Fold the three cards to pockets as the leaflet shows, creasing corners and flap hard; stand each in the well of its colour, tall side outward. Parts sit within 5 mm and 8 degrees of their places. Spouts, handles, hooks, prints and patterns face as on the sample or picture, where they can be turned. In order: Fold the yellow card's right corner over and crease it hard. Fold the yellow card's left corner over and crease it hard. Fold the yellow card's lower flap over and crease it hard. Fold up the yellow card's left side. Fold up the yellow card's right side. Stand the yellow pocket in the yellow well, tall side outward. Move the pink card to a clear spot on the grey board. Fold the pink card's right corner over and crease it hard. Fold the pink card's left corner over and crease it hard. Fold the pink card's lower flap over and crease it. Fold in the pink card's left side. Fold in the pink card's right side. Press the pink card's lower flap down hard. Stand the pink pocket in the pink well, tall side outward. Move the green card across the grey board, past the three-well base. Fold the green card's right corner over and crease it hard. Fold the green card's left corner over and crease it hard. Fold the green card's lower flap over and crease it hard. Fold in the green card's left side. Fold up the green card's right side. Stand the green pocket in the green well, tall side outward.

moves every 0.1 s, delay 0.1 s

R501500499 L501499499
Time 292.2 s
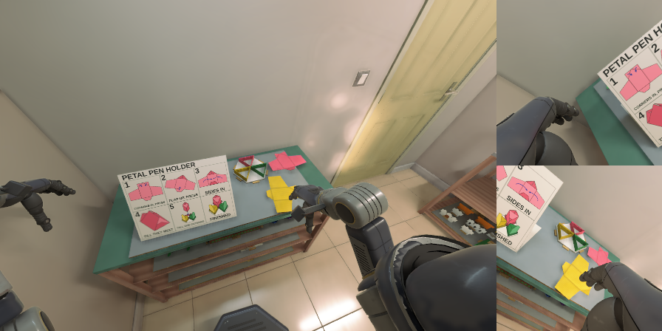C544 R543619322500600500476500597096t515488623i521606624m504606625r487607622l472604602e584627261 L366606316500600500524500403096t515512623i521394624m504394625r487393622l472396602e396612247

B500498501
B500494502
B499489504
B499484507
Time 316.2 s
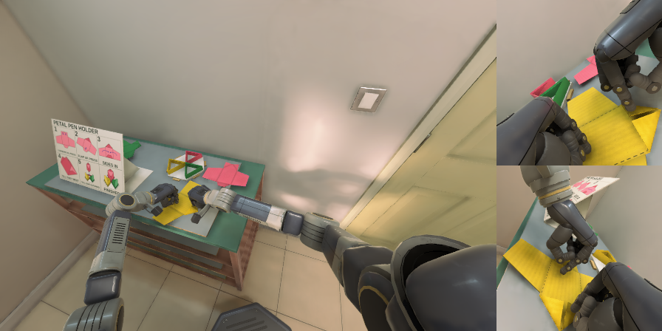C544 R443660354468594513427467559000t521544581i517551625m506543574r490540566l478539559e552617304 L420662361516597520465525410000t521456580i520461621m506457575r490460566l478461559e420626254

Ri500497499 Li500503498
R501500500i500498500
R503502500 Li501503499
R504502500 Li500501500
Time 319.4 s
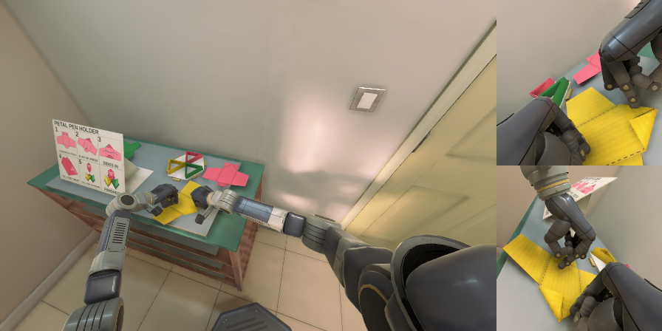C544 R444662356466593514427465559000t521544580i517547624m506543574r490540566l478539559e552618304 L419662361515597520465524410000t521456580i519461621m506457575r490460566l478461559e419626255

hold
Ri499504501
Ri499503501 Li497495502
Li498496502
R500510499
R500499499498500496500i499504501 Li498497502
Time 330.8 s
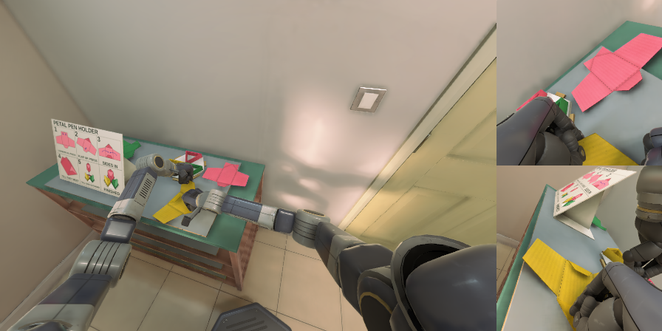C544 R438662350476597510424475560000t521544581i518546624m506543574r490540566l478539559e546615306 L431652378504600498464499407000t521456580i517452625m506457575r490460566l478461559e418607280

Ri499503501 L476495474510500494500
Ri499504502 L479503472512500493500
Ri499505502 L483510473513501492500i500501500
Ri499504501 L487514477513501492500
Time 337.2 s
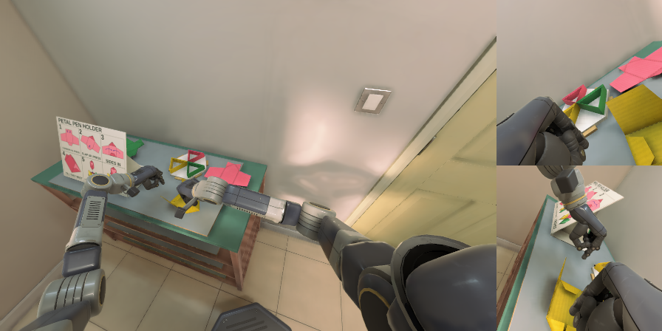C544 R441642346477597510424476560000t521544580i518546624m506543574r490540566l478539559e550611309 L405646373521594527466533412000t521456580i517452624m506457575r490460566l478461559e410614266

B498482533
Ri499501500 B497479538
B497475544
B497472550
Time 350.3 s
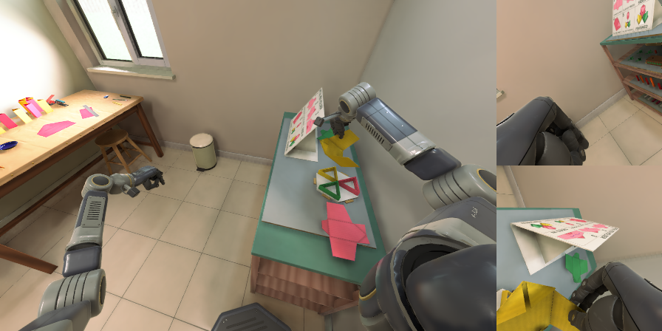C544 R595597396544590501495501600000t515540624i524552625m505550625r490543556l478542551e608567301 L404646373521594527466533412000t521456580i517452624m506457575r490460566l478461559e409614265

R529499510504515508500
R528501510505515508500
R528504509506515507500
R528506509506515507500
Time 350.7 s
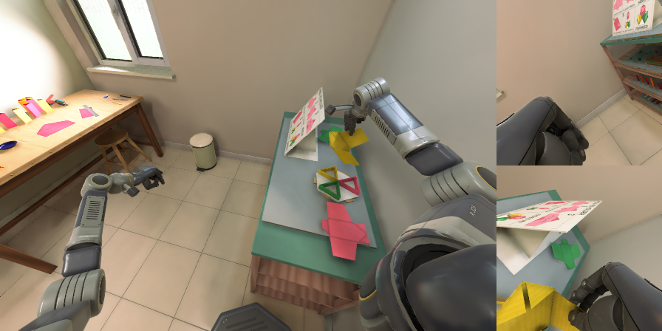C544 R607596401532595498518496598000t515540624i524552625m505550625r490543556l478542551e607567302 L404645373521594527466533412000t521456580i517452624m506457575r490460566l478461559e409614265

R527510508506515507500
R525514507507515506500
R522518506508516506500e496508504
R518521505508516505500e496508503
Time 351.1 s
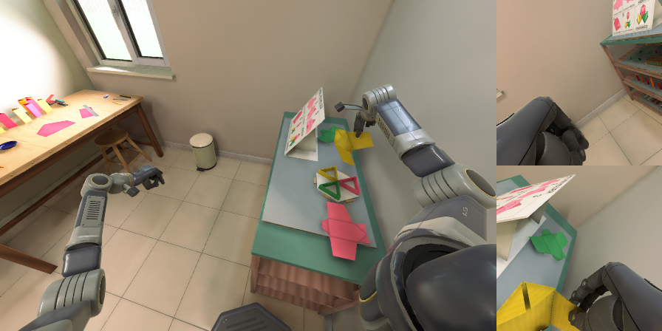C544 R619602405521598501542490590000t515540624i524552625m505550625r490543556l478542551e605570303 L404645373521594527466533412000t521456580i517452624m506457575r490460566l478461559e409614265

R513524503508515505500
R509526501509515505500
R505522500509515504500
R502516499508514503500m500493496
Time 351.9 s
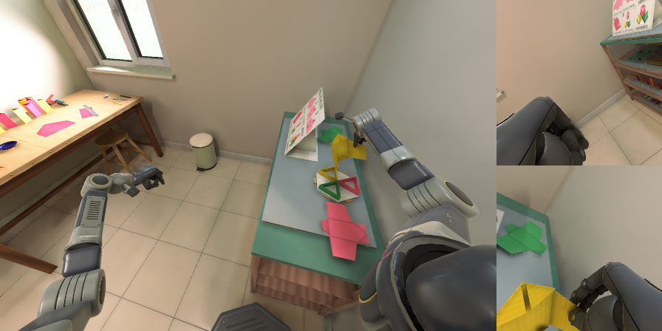C544 R625617408514598514571481567000t515540624i524552625m506550625r490543556l478542551e603579303 L404645373521594527466533412000t521456580i517452624m506457575r490460566l478461559e409614265

R499498499
hold
hold
R498498498
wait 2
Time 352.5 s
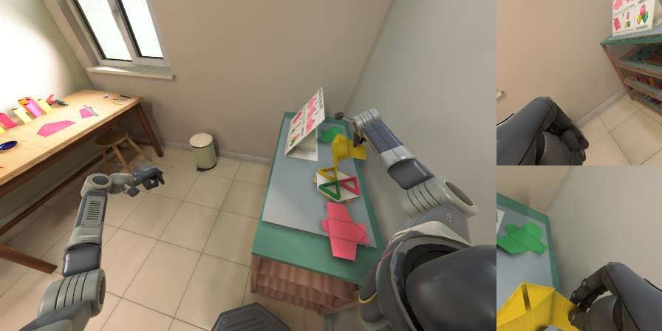C544 R624617408514598514571481568000t515540624i524552625m506551625r490543556l478542551e603579303 L404645373521594527466533412000t521456580i517452624m506457575r490460566l478461559e409614265

hold
R499512499500499502500
R498524500499498503500
R499525500
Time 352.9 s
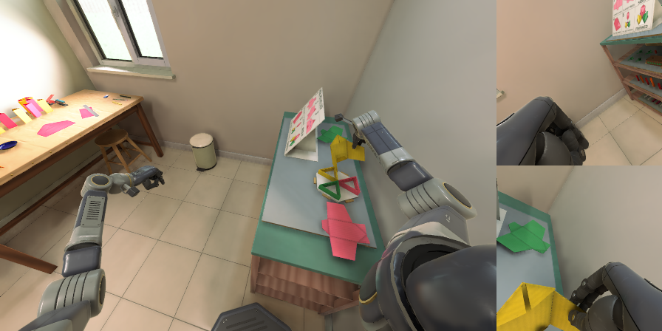C544 R624621408512598514571482568000t515540624i524552625m506551625r490543556l478542551e603580303 L404645373521594527466533412000t521456580i517452624m506457575r490460566l478461559e409614265

R499519499e497505501
R500514498
R499510498501501500500
R495507496503505498500
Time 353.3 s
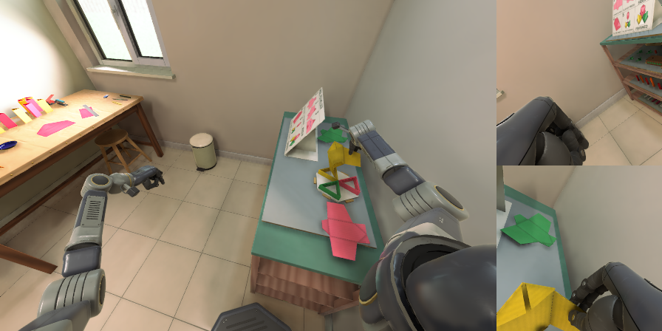C544 R624629408511599513571483569000t515540624i524552625m506551625r490543556l478542551e602583303 L404645373521594527466533412000t521456580i517452624m506457575r490460566l478461559e409614265

R492504495505509497500
R490503494506513497500
R488503493507515496500
R487502493508515496500
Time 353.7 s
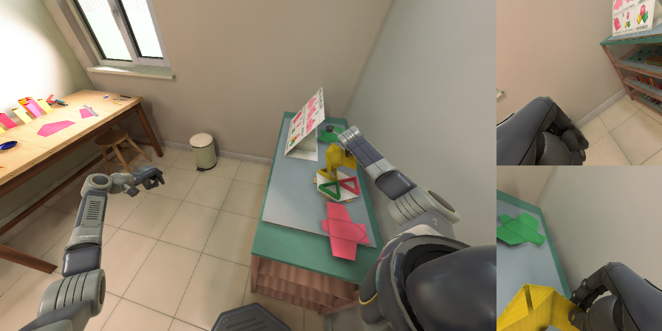C544 R621632406517597519580475555000t515540624i524552625m506551625r490543556l478542551e601587302 L404645373521594527466533412000t521456580i517452624m506457575r490460566l478461559e409614265

R487502493508515497500
R487502494508516497500
R487503494508516497500e485503512
R488502495508516498500
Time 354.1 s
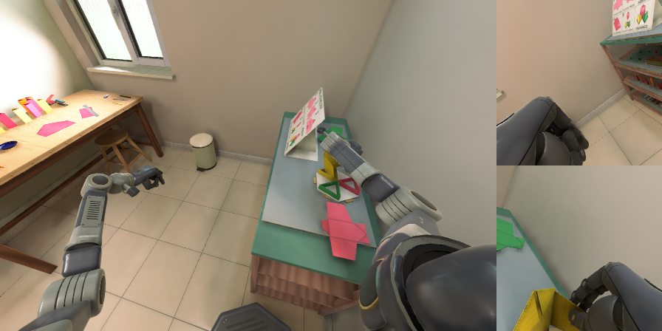C544 R615633404527593525589465531000t515540624i524552625m506551625r490543556l478542551e596591304 L404645373521594527466533412000t521456580i517452624m506457575r490460566l478461559e409614265

R489502495508516499500
R488503495508516499500
R488503496508516499500
R488503497507516499500
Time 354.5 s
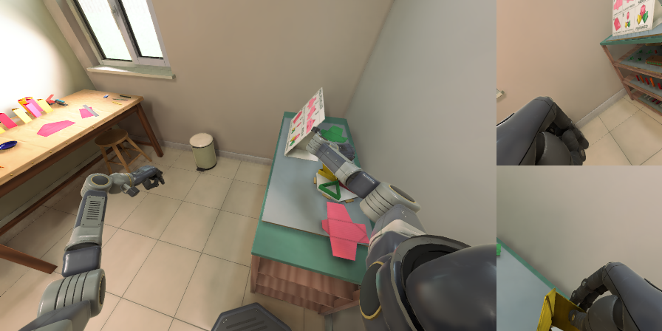C544 R611634402536589529592461504000t515540624i524552625m506551625r490543556l478542551e589592309 L404645373521594527466533412000t521456580i517452624m506457575r490460566l478461559e409614265

R489503497506516500500
R493502497505512502500
R497501497503507503500
R500500498
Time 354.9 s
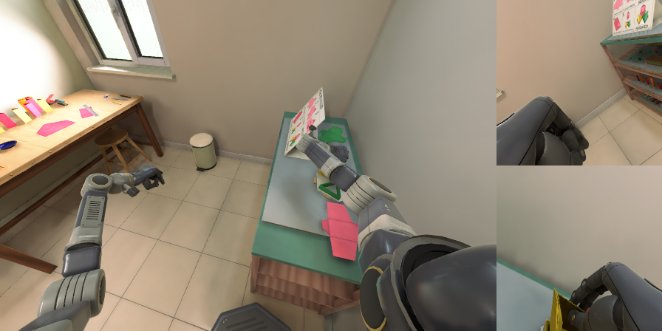C544 R607636401541587529591463482000t515540624i524552625m506551625r490543556l478542551e580592315 L404645372521594527466533412000t521456580i517452624m506457575r490460566l478461559e409614265

hold
hold
hold
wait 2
R501499498
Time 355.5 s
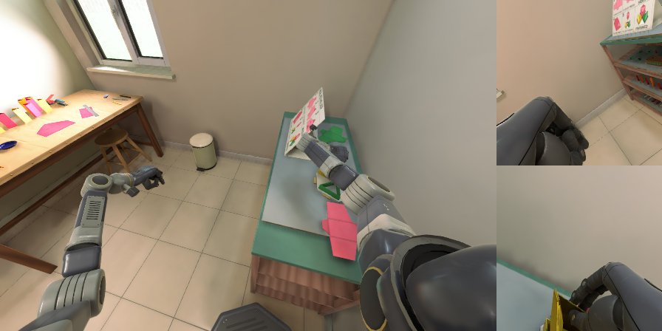C544 R607636402540587528591464481000t515540624i524552625m506551625r490543556l478542551e579591316 L404645372521594527466533412000t521456580i517452624m506457575r490460566l478461559e409614265

hold
hold
R500500499
hold
hold
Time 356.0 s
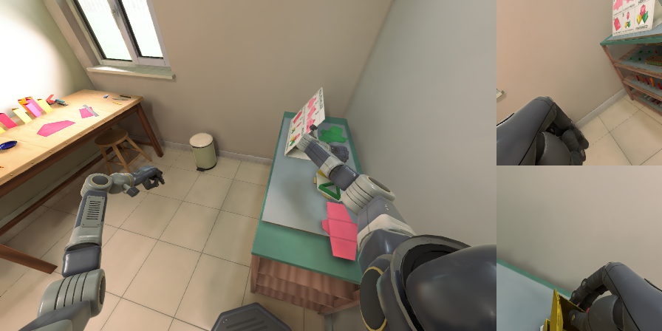C544 R607636402540587528591464481000t515540624i524552625m506551625r490543556l478542551e579592316 L404645372521594527466533412000t521456580i517452624m506457575r490460566l478461559e409614265

R502500499500501505500
R505502499500502509500
R509506497502501511500
R511509494505500511500
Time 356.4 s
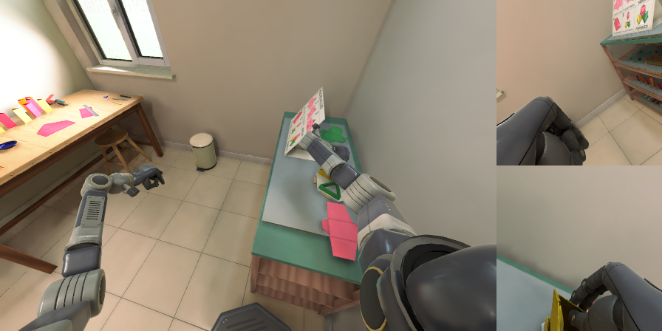C544 R608637402535590528593470479000t515540624i524552625m506551625r490543556l478542551e579591316 L404645372521594527466533412000t521456580i517452624m506457575r490460566l478461559e409614265

R510512491509499511500
R509514491511499510500e521514478
R505509494508499506500
R501502497
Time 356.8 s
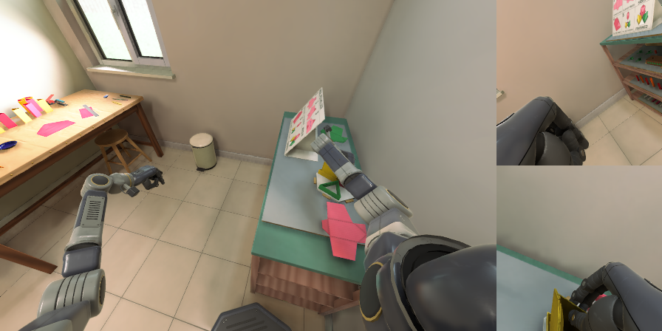C544 R612643400519590539597489478000t515540624i524552625m506551625r490543556l478542551e588596308 L404645372521594527466533412000t521456580i517452624m506457575r490460566l478461559e409614265

hold
hold
Rt500512496i499495498m500494497
Rt500504499i500498499m500498499
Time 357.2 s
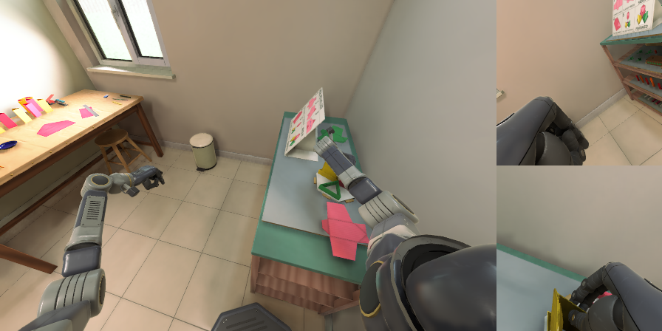C544 R612643399518589541597491478000t515540624i524552625m506551625r490543556l478542551e589597306 L404645373521594527466533412000t521456580i517452624m506457575r490460566l478461559e409614265

Rt500499500i500501500m500501500
Rt500498500i500502500m500502500
Rt500497500i500503500m500503500
Rt500496500i500504500m500504500
Rt500494500i500507500m500508500r500498504l500498504
R500499499t500497500r500499504l500499503
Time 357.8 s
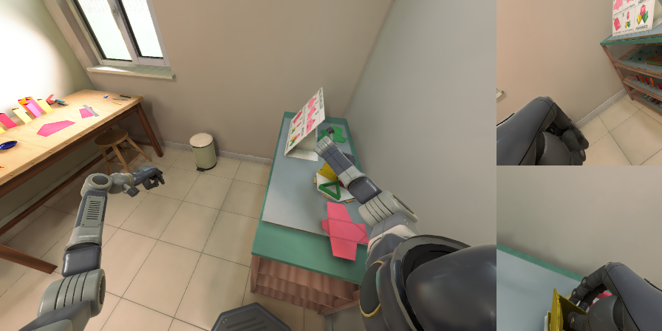C544 R612643399518589541597491478004t515536624i524555625m506554625r490543556l478542551e589597306 L404645373521594527466533412000t521456580i517452624m506457575r490460566l478461559e409614265

Rt500498500r500498507l501498506
hold
Rr500500504l500500503
R500495498r500500502l500500502
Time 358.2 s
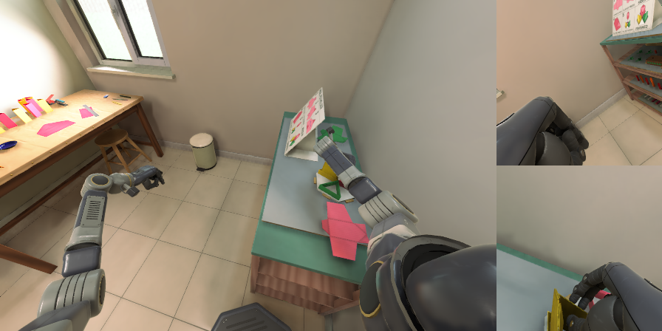C544 R612643399518589541597491478013t515533624i524561625m506561625r490541563l479539557e589597306 L404645373521594527466533412000t521456580i517452624m506457575r490460566l478461559e409614265

R499491497r500500502l500500502
R498484495
R497477493r500500502
R497470492
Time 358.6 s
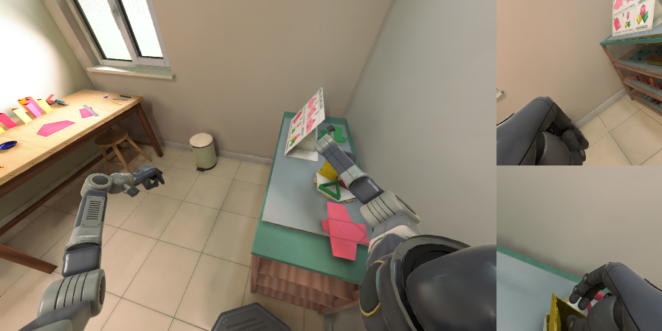C544 R612640398518589541597491478013t515532624i524561625m506561625r490541565l478539559e590596306 L404645372521594527466533412000t521456580i517452624m506457575r490460566l478461559e409614265

R496467491
R498478493e506492501
R499492497
hold
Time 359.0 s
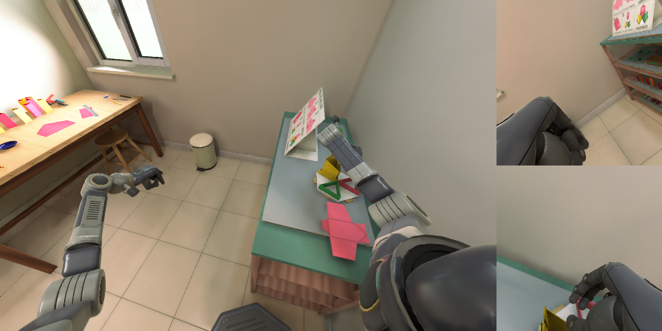C544 R611628396518589541597491478013t515532624i524561625m506561625r490541566l478539559e594594305 L404645373521594527466533412000t521456580i517452624m506457575r490460566l478461559e409614265

hold
hold
B500501499
B501509492
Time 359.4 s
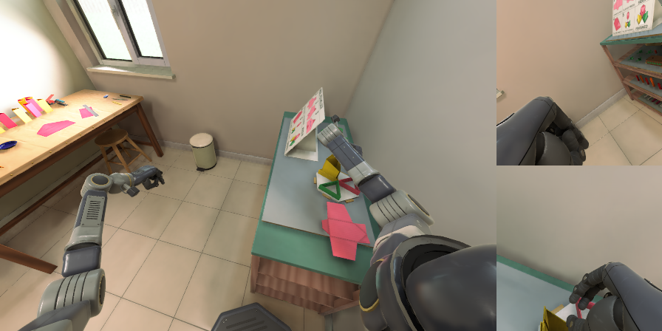C544 R611628396518589541597491478013t515532624i524561625m506561625r490541566l478539559e594593305 L404645373521594527466533412000t521456580i517452624m506457575r490460566l478461559e409614265

B503523479
B505537465
B507548456
B508554451
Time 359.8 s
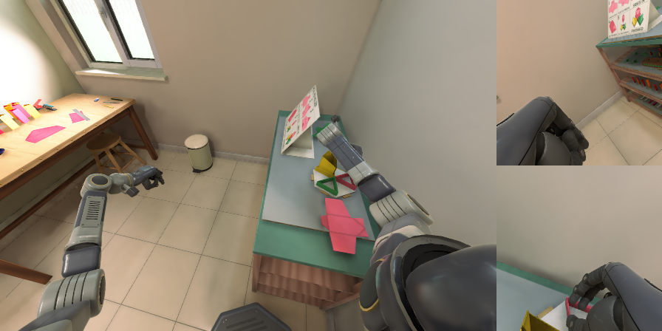C544 R610628395517590541597491478013t515532624i524561625m506561625r490541566l478539559e592593304 L403645372521594527466533412000t521456580i517452624m506457575r490460566l478461559e407614265

R499499499 B508553451
B508546456
B506536466
B503522479
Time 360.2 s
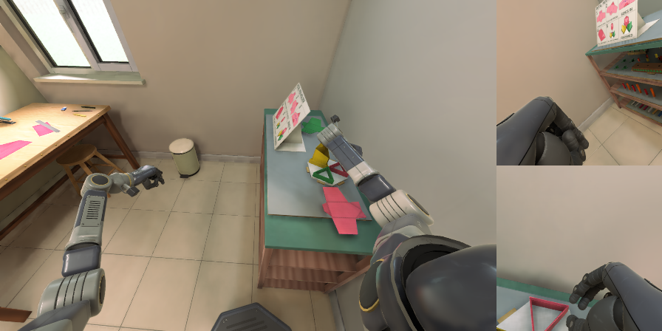C544 R611627396518589541597490478013t515532624i524561625m506561625r490541566l478539559e596594305 L405645373522594527466533412000t521456580i517452624m506457575r490460566l478461559e411614266

B502508491
B509505490
B520512479
B531520465
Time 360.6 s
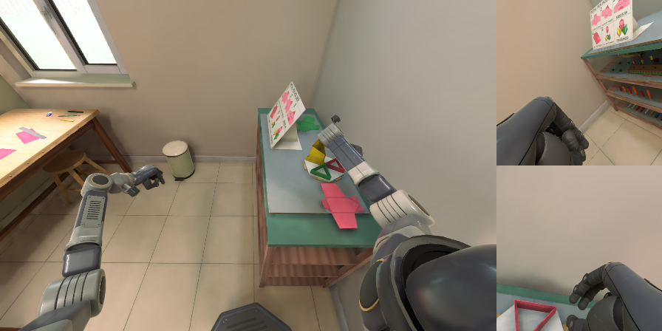C544 R611627396518589541597491478013t515532624i524561625m506561625r490541566l478539559e594594306 L404645373521594527466533412000t521456580i517452624m506457575r490460566l478461559e409614266

B540525457
B545528453
B544528453
B539525457
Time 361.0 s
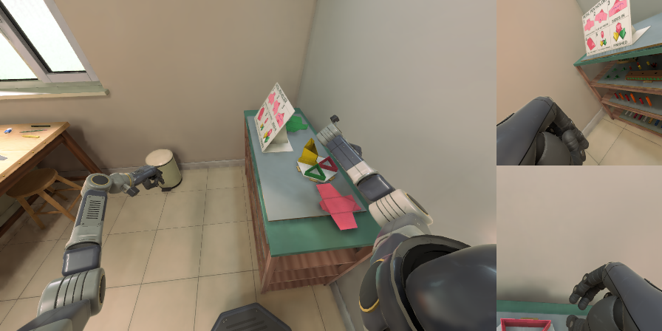C544 R611628396518589541597491478013t515532624i524561625m506561625r490541566l478539559e594593305 L404645373521594527466533412000t521456580i517452624m506457575r490460566l478461559e409613266

B531520466
B520513478
B507505491
hold
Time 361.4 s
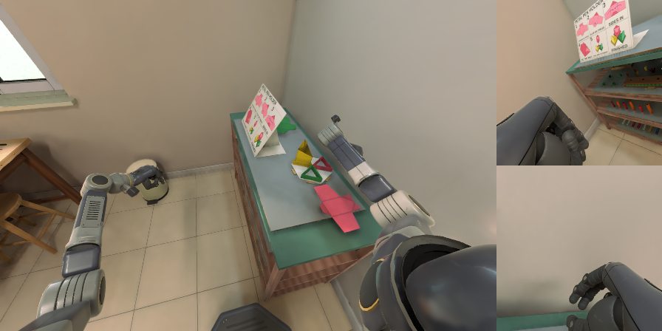C544 R611628395518589541597491478013t515532624i524561625m506561625r490541566l478539559e595593303 L405645372521594527466533412000t521456580i517452624m506457575r490460566l478461559e410614264

hold
hold
hold
hold
